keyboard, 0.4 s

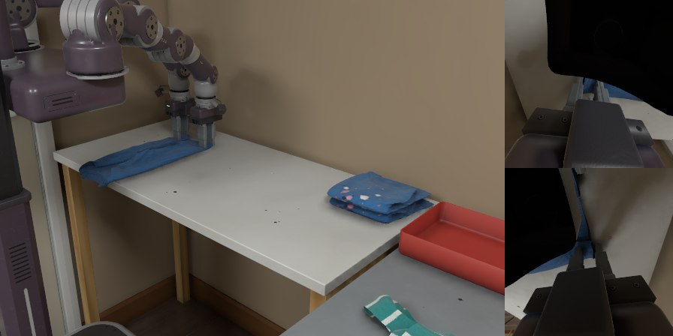R -148 608 1678, -1 100 -2, 68 2 73, 25. L -242 607 1757, -2 100 -2, -69 -3 -73, 24. Base. Camera 624, 0 38 92, 100 0 0

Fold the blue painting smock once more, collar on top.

R> a4 s5 k1 j1 x14 L> a4 f1 s4 k1 j1 x14
